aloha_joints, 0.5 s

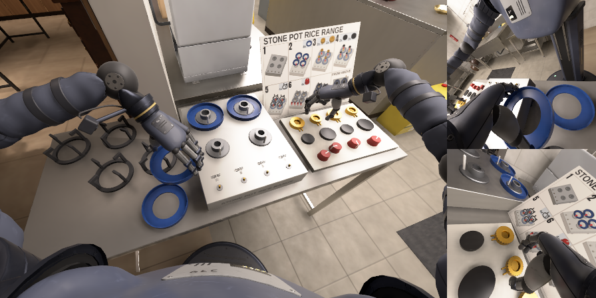R joints 71 43 -66 54 104 -71 -61, 656 -313 53, 0 0 -100, 45 89 0, 60, tips 15 10 124, 24 85 126, 6 85 125, -10 40 66, -21 39 60. L joints 75 60 -74 121 116 -76 -56, 358 159 122, -2 1 -100, 40 92 0, 96, tips 15 24 117, 21 -117 118, 4 -116 120, -12 -112 119, -28 -105 102. Torso joints 644. Base. Camera 123 7 525, 58 5 -82, 9 -100 0
[1.315, 1.056, -1.293, 2.120, 2.029, -1.320, -0.970, 1.00, 0.015, 0.024, 0.117, 0.021, -0.117, 0.118, 0.004, -0.116, 0.120, -0.012, -0.112, 0.119, -0.028, -0.105, 0.102, 1.245, 0.750, -1.151, 0.939, 1.820, -1.234, -1.058, 0.62, 0.015, 0.010, 0.124, 0.024, 0.085, 0.126, 0.006, 0.085, 0.125, -0.010, 0.040, 0.066, -0.021, 0.039, 0.060, 0.644, 0.000, 0.000, 0.000]

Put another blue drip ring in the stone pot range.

[1.380, 0.708, -1.301, 1.828, 1.976, -1.339, -0.872, 1.00, 0.013, 0.010, 0.121, 0.020, -0.101, 0.124, 0.005, -0.107, 0.122, -0.012, -0.107, 0.121, -0.028, -0.105, 0.101, 1.244, 0.750, -1.151, 0.940, 1.821, -1.234, -1.058, 0.62, 0.015, 0.010, 0.124, 0.024, 0.085, 0.126, 0.006, 0.084, 0.125, -0.010, 0.040, 0.066, -0.021, 0.038, 0.060, 0.645, 0.000, 0.000, -0.001]
